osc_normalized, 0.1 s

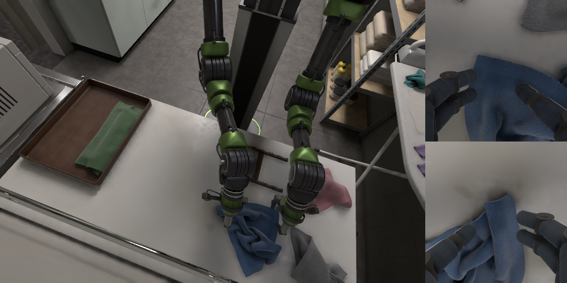R 698 90 912, 4 1 -100, -96 -29 -4, 44, tips 0 -31 146, 12 30 146, -12 30 146. L 652 268 896, -1 -1 -100, 97 23 -1, 41, tips 0 30 145, 12 -29 146, -12 -28 146. Base. Camera 862 32 1628, -48 -8 -87, -32 94 9

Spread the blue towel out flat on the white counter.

[-0.001, 0.004, -0.049, 0.000, 0.000, 0.000, 0.31, 0.000, 0.000, 0.000, 0.000, 0.000, 0.000, 0.000, 0.000, 0.000, -0.002, -0.001, -0.041, 0.000, 0.000, 0.000, 0.34, 0.000, 0.000, 0.000, 0.000, 0.000, 0.000, 0.000, 0.000, 0.000, 0.000, 0.000, 0.000]
